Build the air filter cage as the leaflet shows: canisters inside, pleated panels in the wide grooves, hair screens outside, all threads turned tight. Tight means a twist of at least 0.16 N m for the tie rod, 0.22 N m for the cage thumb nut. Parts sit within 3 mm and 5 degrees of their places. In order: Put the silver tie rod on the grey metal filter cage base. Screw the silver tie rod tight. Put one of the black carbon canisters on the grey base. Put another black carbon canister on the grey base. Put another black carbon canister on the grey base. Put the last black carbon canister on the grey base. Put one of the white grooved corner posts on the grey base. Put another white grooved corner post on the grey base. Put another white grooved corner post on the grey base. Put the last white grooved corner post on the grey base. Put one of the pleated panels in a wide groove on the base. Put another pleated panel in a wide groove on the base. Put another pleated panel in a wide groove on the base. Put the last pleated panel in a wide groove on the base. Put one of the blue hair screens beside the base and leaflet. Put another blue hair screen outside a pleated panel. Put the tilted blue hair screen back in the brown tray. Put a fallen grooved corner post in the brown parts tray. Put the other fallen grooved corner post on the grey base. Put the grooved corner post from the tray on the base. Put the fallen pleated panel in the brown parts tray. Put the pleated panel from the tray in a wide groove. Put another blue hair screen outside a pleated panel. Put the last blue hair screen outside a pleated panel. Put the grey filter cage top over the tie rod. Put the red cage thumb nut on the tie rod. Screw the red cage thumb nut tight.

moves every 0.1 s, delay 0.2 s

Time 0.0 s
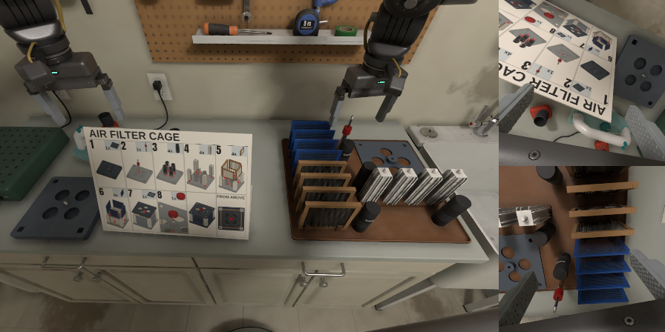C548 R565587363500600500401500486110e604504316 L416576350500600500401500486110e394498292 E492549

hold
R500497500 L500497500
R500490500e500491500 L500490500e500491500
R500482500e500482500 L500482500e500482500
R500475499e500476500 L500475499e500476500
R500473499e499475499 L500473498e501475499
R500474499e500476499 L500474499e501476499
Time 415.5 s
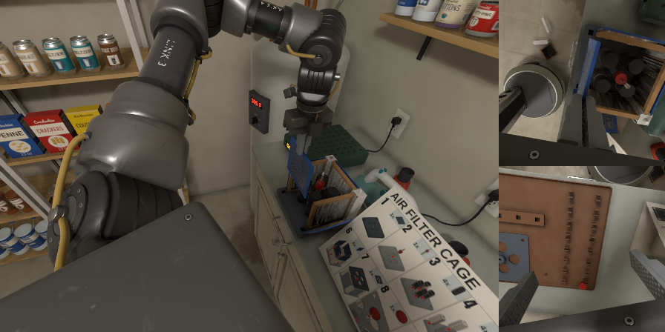C543 R617588193500600500441500581110e615514132 L537605374500600500596500527003e479515370 E554543

L500500500
hold
hold
hold
L499500500
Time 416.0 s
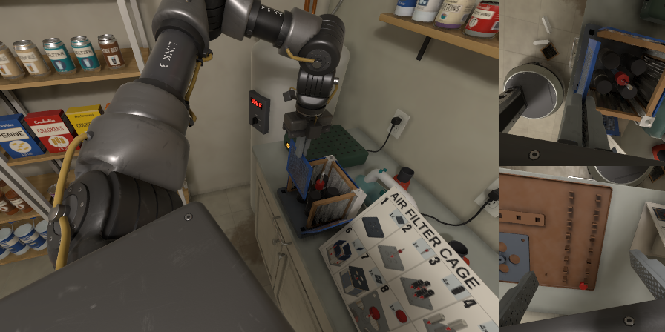C543 R617588193500600500441500581110e615514132 L537606374500600500596500527003e479515370 E554543

L499500500
hold
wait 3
L501501500
L501503500e501505502
L500504500e499509504
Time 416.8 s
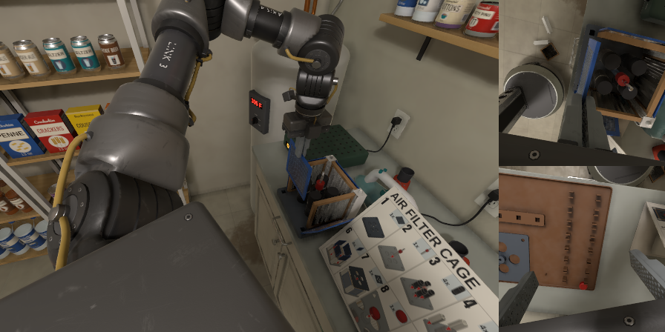C543 R617588193500600500441500581110e615514132 L537606374500600500596500527003e479515370 E554543

L499505500e498509504
L500505500e499507503
L500505500
L500503500
hold
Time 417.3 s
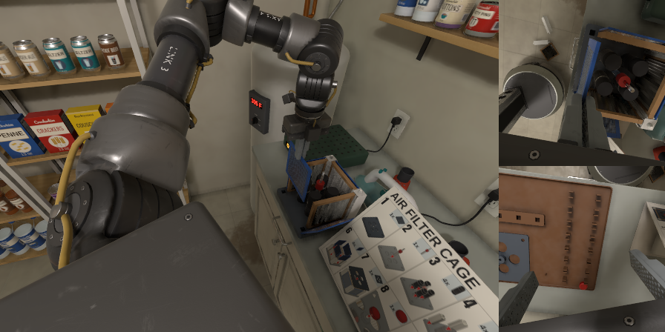C543 R617588193500600500441500581110e615514132 L537608374500600500596500527003e479519372 E554543

hold
hold
L500511500
L500522500
L500531500
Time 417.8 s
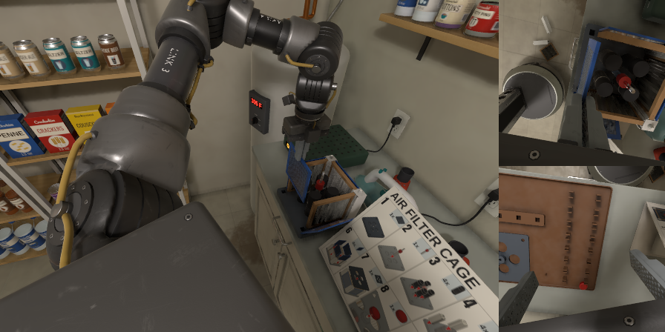C543 R617588193500600500441500581110e615514132 L537610374500600500596500527003e479520372 E554543

L500534501e503527508
L500537500
L499537500
L500532500e504524505
L500527499e501525505
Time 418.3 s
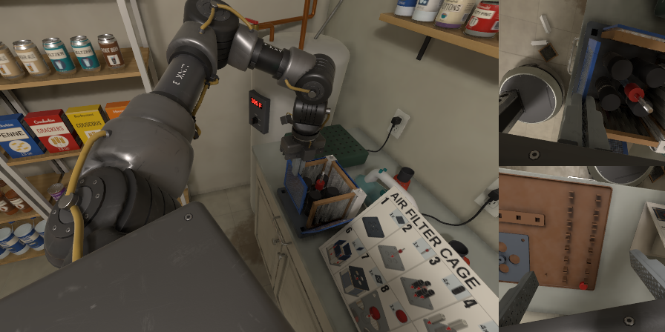C543 R617588193500600500441500581110e615513132 L537628374500600500596500527003e482532376 E554543

L500519499
L500511500
L500504500
hold
hold
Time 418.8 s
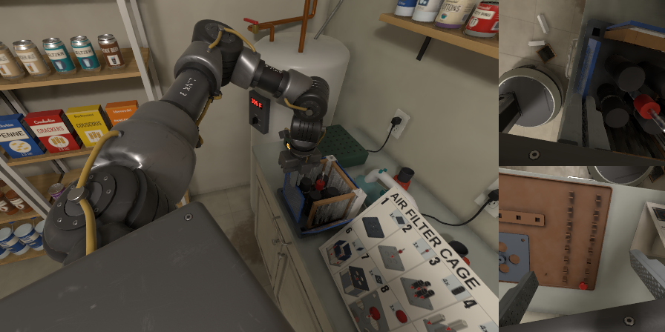C543 R617588193500600500441500581110e615514132 L537637374500600500596500527003e483540377 E554543

hold
L500487500
L500472500
L500455500
L500444500
L500436500e492460491
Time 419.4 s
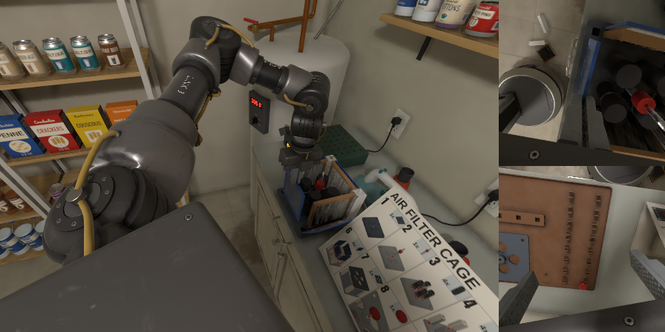C543 R617588193500600500441500581110e615514132 L537630374500600500596500527003e480535376 E554543

L501433499500499500500e495453486
L503434498500495501500e498449481
L506435497500491501500e503451478
L515436493500485501500e512451474
L525441488500479500500e522454470
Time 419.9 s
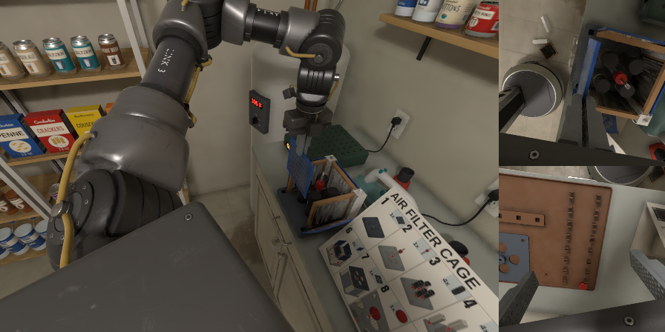C543 R617588193500600500441500581110e615513132 L538597374500600500595500531003e478512369 E554543

L538452483500476500500e534462468
L547464479500477500500e544474469
L555477475500477500500e551482468
L559487473500477500500e555492468
L560495473500477500500e557502469
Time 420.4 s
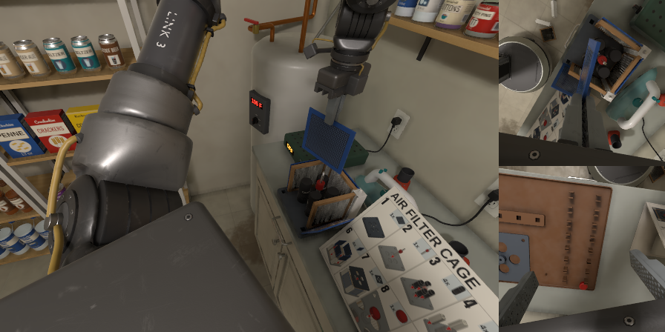C543 R617588193500600500441500581110e615514132 L555572366500600500577500563003e496495353 E554543

L559499473500477499500e557509469
L557501474500476499500e554509463
L553500475500477499500e551511460
L541499480500482499500e542512467
L529500486500487499500e529512476
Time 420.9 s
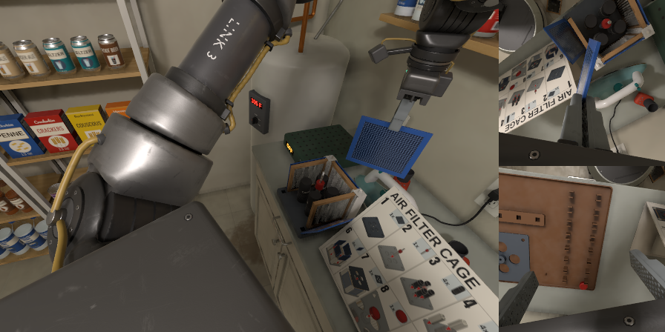C543 R617588193500600500441500581110e615513132 L584570352500600500545500590003e525498335 E554543

L513501495500493499500e516507489
L503500499e505502497
Le500499500
L498500501500500500500
hold
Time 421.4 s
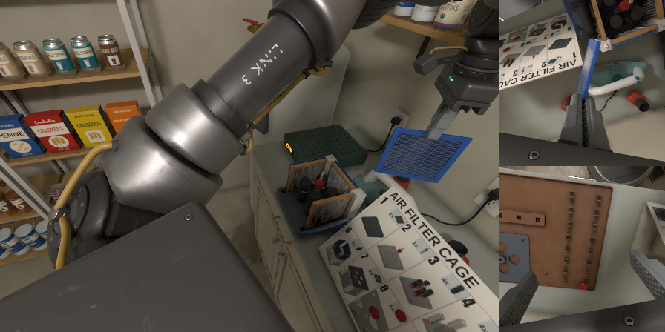C543 R617588193500600500441500581110e615514132 L595570347500600500530500596003e532501329 E554543

B500500498
B500500492
B500500482
L500499500 B500500472
R499500498 L501499498 B500500463
